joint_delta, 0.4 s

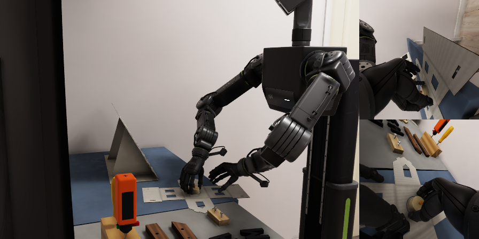R joints 45 38 -87 108 22 -49 45, 423 -39 17, 0 0 -100, 76 64 0, 45, tips 13 10 104, 18 68 105, 4 68 106, -10 68 102, -23 70 92. L joints 56 30 -123 117 -35 -53 38, 344 -21 30, 76 -9 -64, 7 100 -5, 70, tips 13 2 104, 18 -81 105, 3 -81 105, -10 -81 102, -23 -79 90. Torso joints 834. Base. Camera 792 1138 487, -25 -95 -17, -97 25 1

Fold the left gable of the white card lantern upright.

R537518505559536455504501t500500500i500500500m500500500r500500500l500500500 L500500500500500500500500t500500500i500500500m500500500r500500500l499497498 B500500500
